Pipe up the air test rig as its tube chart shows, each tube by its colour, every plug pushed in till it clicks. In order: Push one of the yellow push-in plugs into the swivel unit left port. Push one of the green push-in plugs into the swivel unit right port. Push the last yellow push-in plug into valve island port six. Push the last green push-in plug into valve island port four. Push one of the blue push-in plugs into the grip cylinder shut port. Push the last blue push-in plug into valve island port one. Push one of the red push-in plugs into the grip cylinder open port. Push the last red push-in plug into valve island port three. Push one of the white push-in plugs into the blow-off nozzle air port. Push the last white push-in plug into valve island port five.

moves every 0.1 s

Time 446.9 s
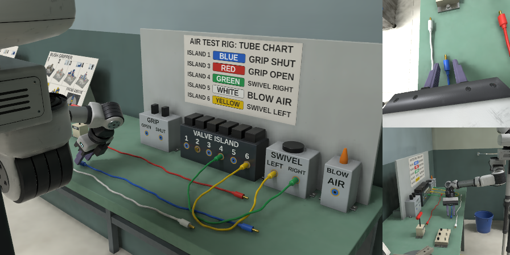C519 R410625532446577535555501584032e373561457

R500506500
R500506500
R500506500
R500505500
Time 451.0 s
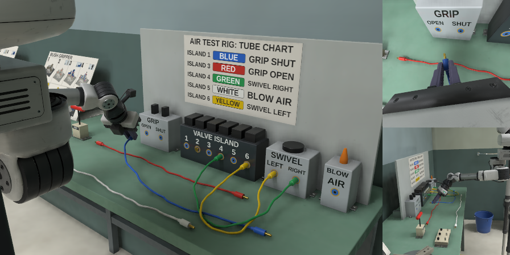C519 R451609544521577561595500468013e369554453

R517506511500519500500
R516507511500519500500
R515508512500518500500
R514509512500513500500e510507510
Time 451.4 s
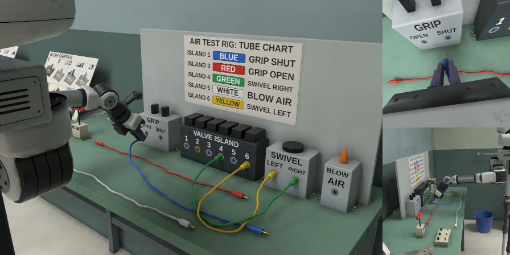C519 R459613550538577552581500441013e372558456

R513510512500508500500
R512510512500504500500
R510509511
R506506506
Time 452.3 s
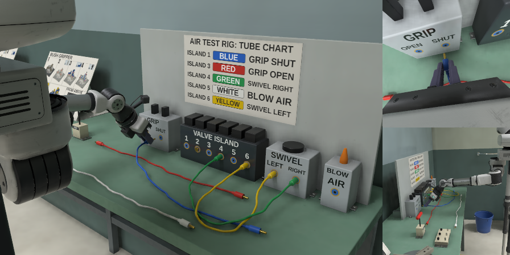C519 R464617555541576550577500437013e378561461

hold
hold
hold
R501499501
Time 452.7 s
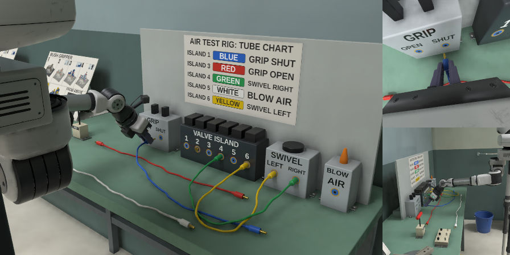C519 R464617555541576550577500437013e378561461

R503500502
R505500502
R505501502
R505500503
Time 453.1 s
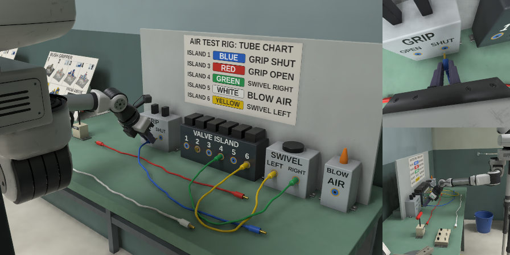C519 R466617556541576550577500437013e379561463

R505500503500501500500
R505500503
R505500503
R505500503
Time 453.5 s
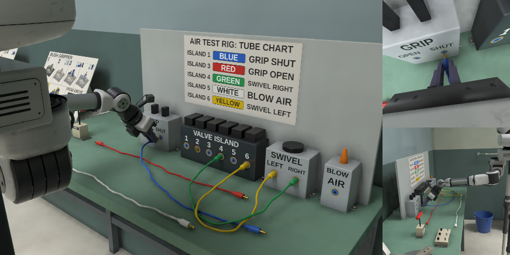C519 R468617557541576550577500436013e381562464

R504500503
R503500504
R504500505
R504500505
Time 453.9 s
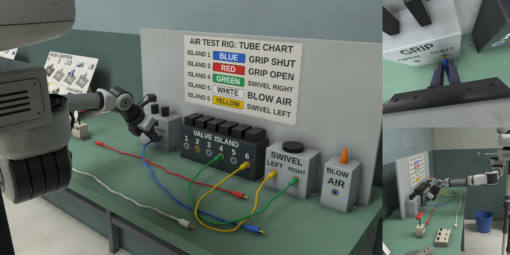C519 R470617559541577549577500436013e383562466

R504500505
R505500505
R505500505
R506500506
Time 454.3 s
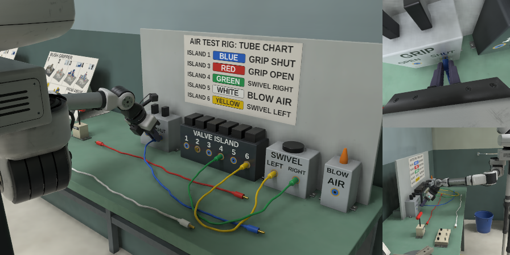C519 R470617560541577549577500436013e385562467

R506500507
R507500508501500500500
R507500507
R505500506
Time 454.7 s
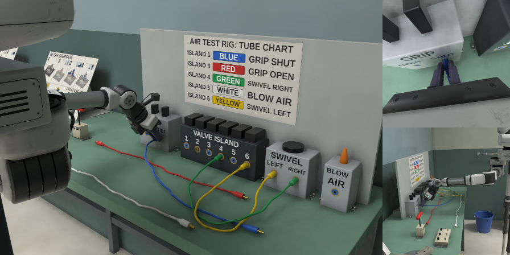C519 R471617561540578548577500436013e386562468

R504500504
R502500502
R501500500
R500500498
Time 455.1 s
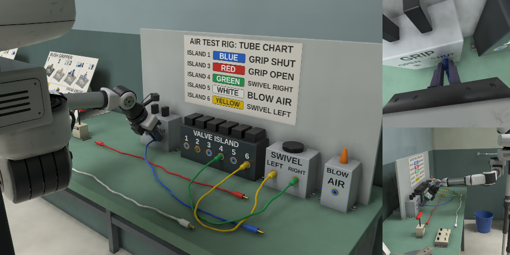C519 R471617561540577549577500436013e386562467

R499500498
hold
hold
R500500500500500500500
hold
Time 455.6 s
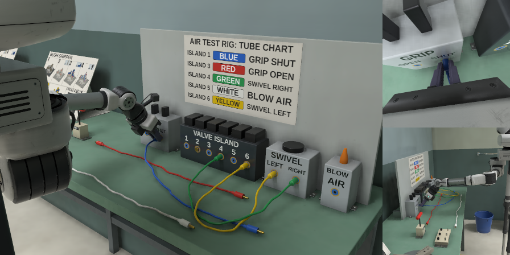C519 R471617561541577550577500436013e385562467

hold
hold
R499500499500500500519
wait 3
R500499500
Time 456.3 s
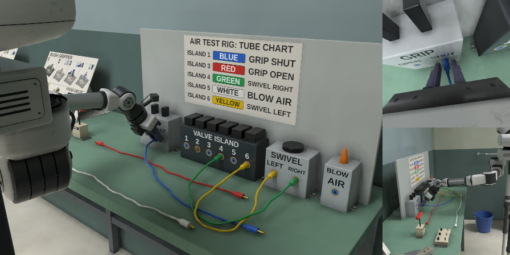C519 R471617561541577550577500436026e385562467

hold
R499497498
R494486492
R490473485500501500500
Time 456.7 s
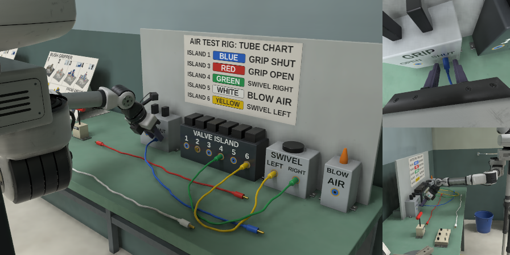C519 R470614559541577550577500436032e384561466

R493467476499503500500
R500469468499506500500
R512481461500511500500
R521492457500514500500
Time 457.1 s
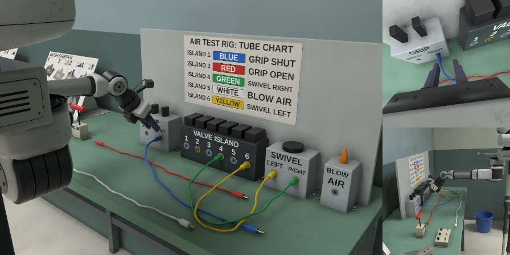C519 R470602546545577546571501429032e376554460

R526498456499515500500
R527500456499516500500
R527501456499516500500
R527500457499516500500
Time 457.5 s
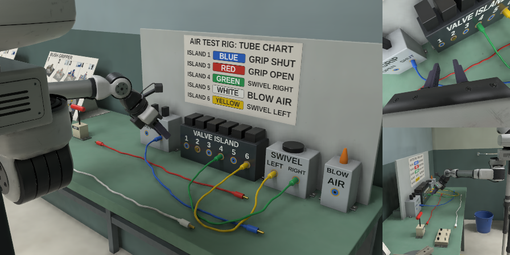C519 R480602529553577536555500417032e374555458

R528500456499516500500
R528500456499516500500
R527500456499516500500
R526500456500516501500
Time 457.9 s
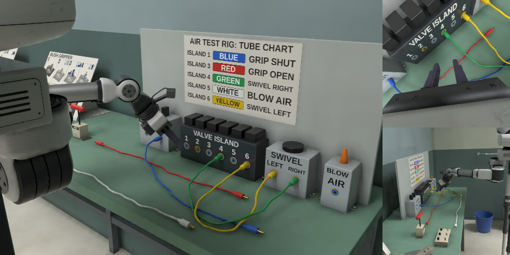C519 R493602507560577520531500405032e375556459

R527500456500516501500
R527500456499516500500
R527500456499516500500
R527500457500515500500
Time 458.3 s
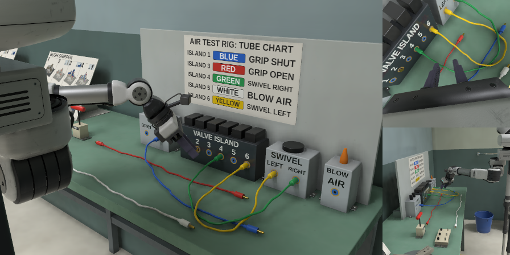C519 R504601488562578505508500400032e380557463

R527500456500515500500
R527500456500516500500
R527499456499516500500
R527500456499516501500
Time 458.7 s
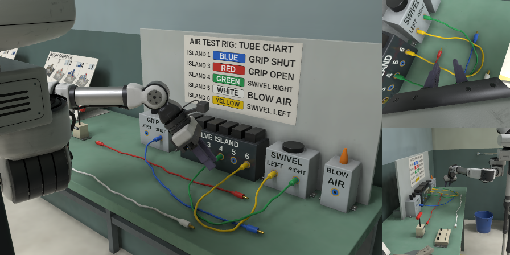C519 R516601469562578490484500401032e390557470

R527502456500515501500
R526505457500515500500
R524514459500516500500
R522524463500515500500
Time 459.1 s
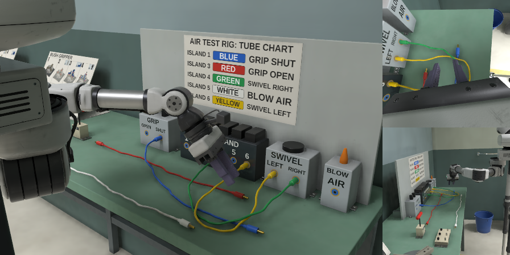C519 R527604450557579476461500408032e405559477

R519533470500514500500
R514537477500512500500
R508533485500507500500
R504525491
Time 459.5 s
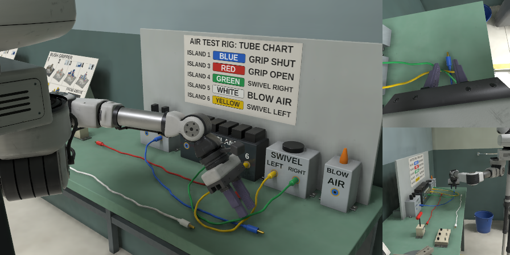C519 R533619440552579467447500416032e415567480

R502513496
R501504499500500500500
hold
hold
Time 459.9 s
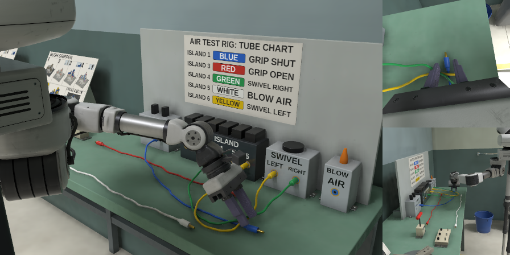C519 R534622439552579467446500416032e416569480

hold
R501502499500501500500
R502504498500502500500
R503504498
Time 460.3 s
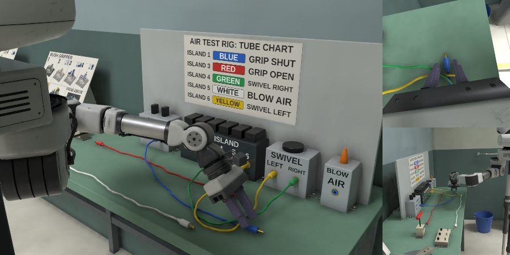C519 R534623438551579466445500416032e417569480

R502504498500501500500
R502505498501502500500
R502506498
R501506499
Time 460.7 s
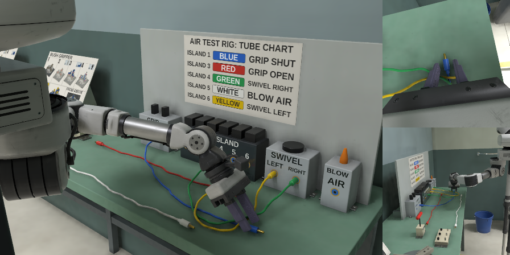C519 R535625437551579465443500418032e419570480

R500506500
R500506500
R500506500
R500506500
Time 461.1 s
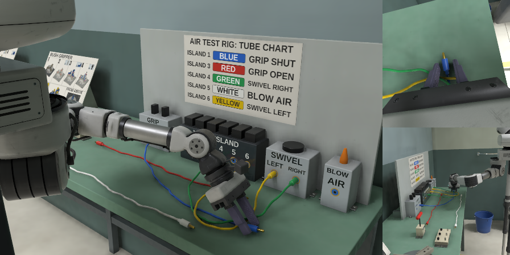C519 R535627437551579465443501418032e419571480

R500500500
hold
hold
hold
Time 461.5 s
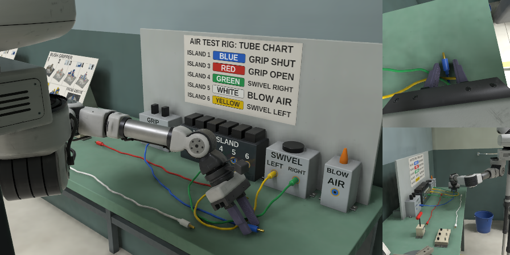C519 R535627437551579465443500418032e419571480

hold
hold
R500500500500500500468
hold
hold
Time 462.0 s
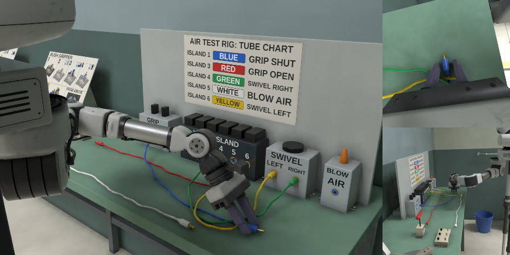C519 R535627437551579465443500418032e419571480

hold
hold
hold
hold
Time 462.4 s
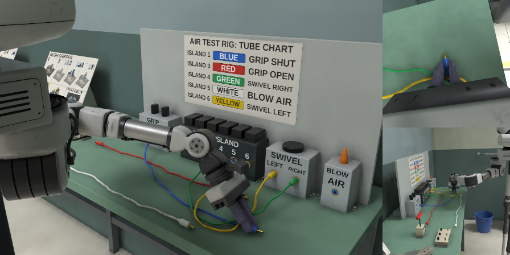C519 R535627437551579465443500418013e419571480

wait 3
R500501500
hold
hold
R493493499
R486483498
R482473500499497500500
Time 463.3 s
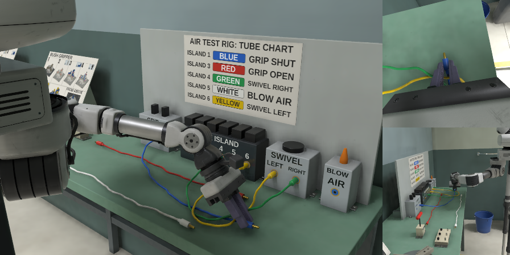C519 R532624437551579466443501418013e416569480

R479468501499494500500
R475466500500490500500
R471466500500486500500
R466467505500484500500
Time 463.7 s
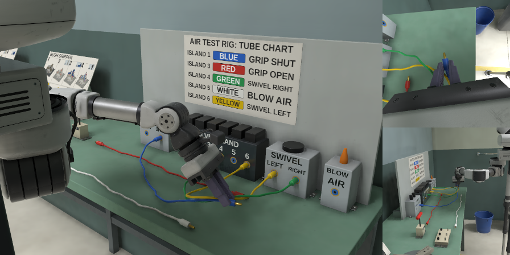C519 R520608437556579475459500409013e402559476

R462469513499484500500
R464476526499484500500
R468484538500484500500
R475491545500483500500
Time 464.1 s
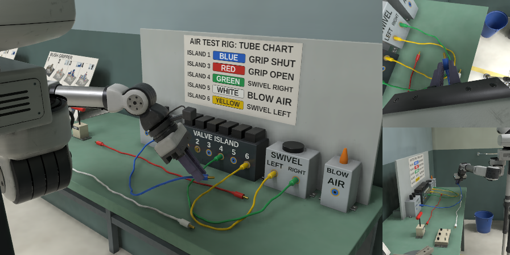C519 R505599450561579490483500401013e381553464

R480496546500483500500
R482498544500483500500
R481498541500483500500
R481498537500484500500
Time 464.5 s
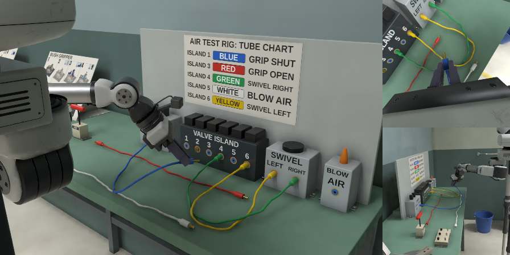C519 R497597469562579505509499400013e372552456

R482498534500484501500
R485498539500483501500
R487498545501483500500
R488498550501483500500
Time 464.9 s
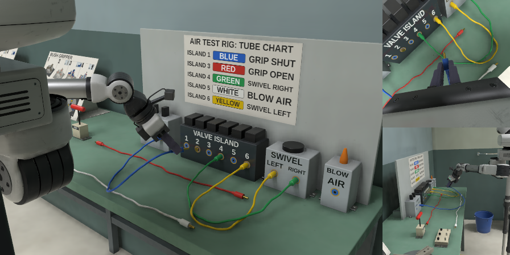C519 R491597487558579520533500406013e369549452

R489498551500483500500
R489498551500484500500
R489498551501484500500
R491502552501483500500
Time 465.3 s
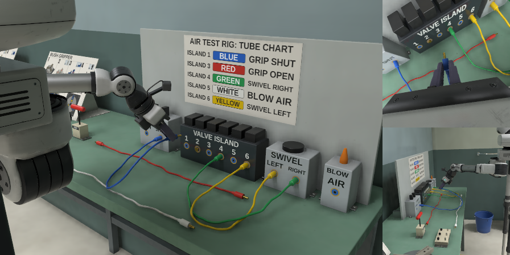C519 R486596509552579533555499417013e372547454

R494507551501483500500
R498517547501483500500
R502526542501484500500
R507534534500488500500
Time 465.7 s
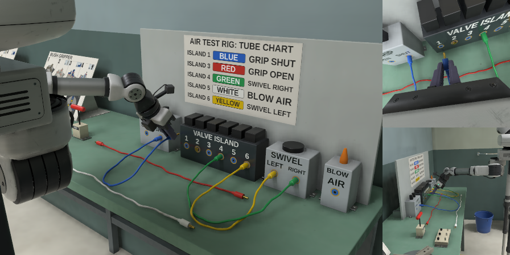C519 R486605529542579545574499432013e380549462

R510538525500492500500
R509533516
R507524509
R504512503
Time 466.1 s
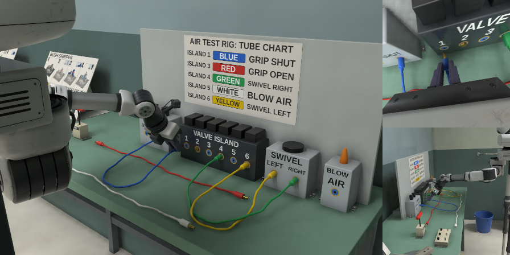C519 R489617536540579547577499436013e386556468

R502504500
hold
hold
hold
R502500501500500501500
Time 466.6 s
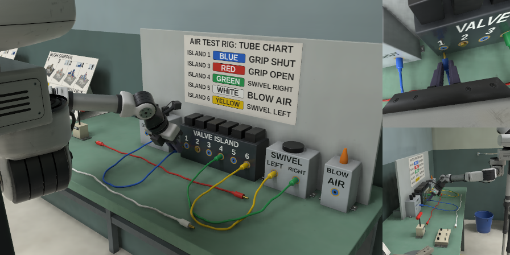C519 R490617535540579547577499436013e387557468

R504499503
R505499504501500501500
R504499504
R504500504
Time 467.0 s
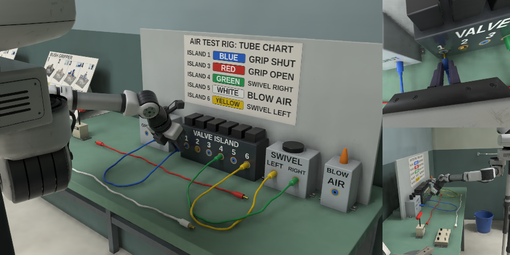C519 R491617537539579548577501436013e389556469

R504500504
R504500504
R504499505
R504499505
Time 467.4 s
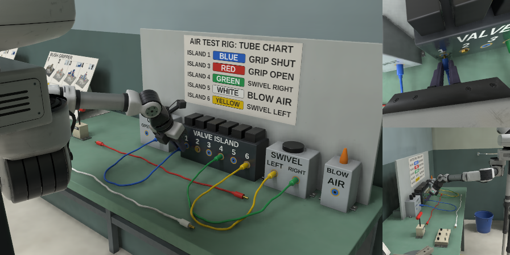C519 R493617539538579547577501436013e391557470

R505499505
R505499505
R506499506
R507499507
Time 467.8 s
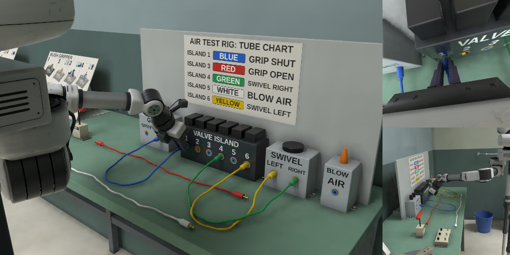C519 R494617540538580547577501436013e393557471

R507499508
R507499508
R505499506
R504500504
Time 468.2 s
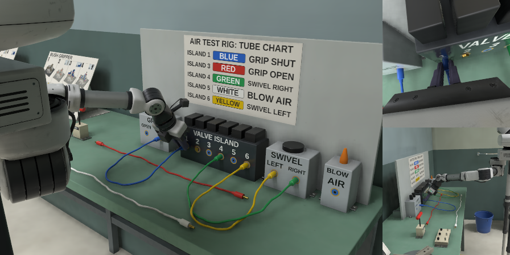C519 R494617541538580546577501436013e394557472

R502500502
R501500500
R499500498
hold
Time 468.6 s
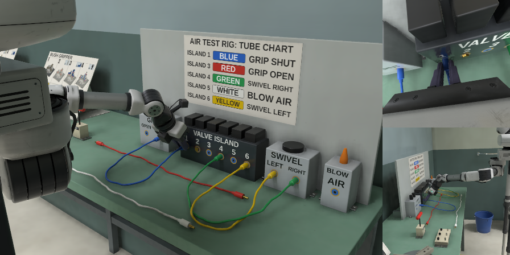C519 R494617541539579548577501436013e393557471

hold
R499500498499500500519
hold
R499500498500500500500
hold
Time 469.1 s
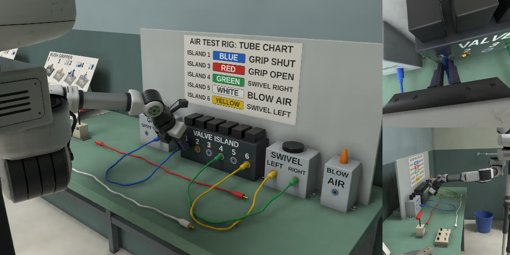C519 R494617541539579548577500436013e393557471

hold
R499499499
R498496498
R495486494
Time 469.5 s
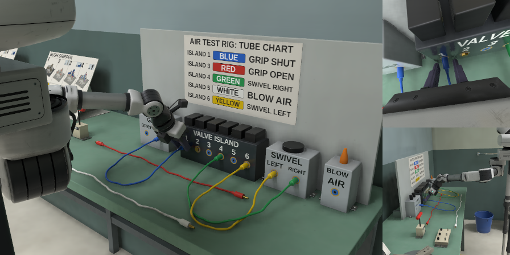C519 R494617540539579548577501436032e392557471

R490475490500499500500
R485471489500496500500
R480473493500492500500
R474480501500487499500
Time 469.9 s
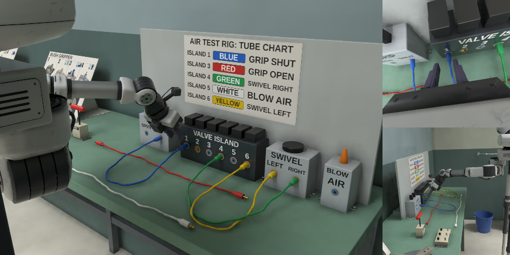C519 R487605536536579550581501441032e386550466

R470487509500483499500
R468494514501482500500
R468498517501481500500
R468500517501481499500
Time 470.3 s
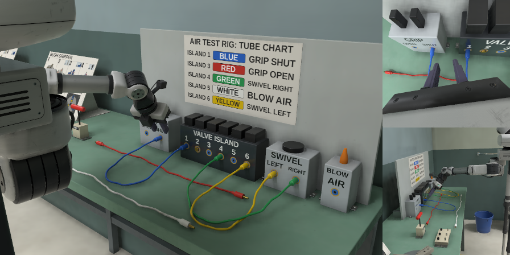C519 R474602541522578559594500465032e383547463

R468499517501481500500e499494498
R468499517501481500500e501494499
R468499518501482500500
R468500517501482500500
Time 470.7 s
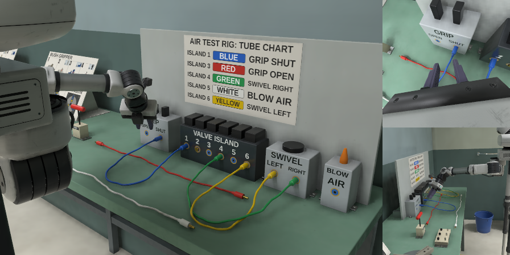C519 R462602548507577563599500489032e382545463

R468499517501481500500
R468499517501481500500
R468500517501481500500
R468500517501481500500
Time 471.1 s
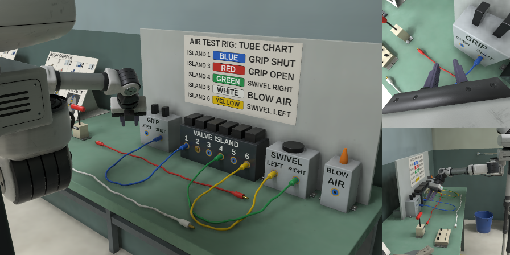C519 R447601555489576564599500517032e384546464

R469500517501482501500
R469500517501482501500
R469503516501481500500
R469507516501481500500
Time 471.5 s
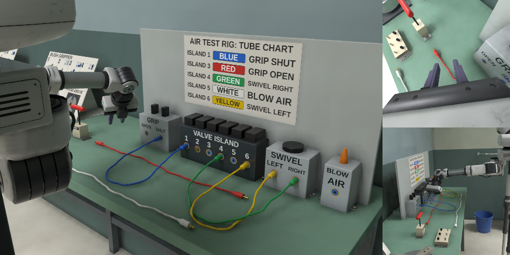C519 R432602564470576558588499547032e387547466

R471512515501481501500
R474518514501481501500
R477524512501482501500
R481528510501484501500
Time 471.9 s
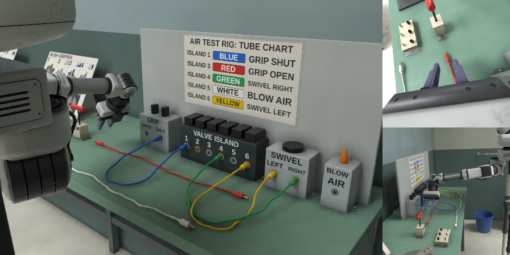C519 R420610570454575548571500570032e394553471

R485530507501486501500
R490527506501492500500
R493522504
R496512502500500500500
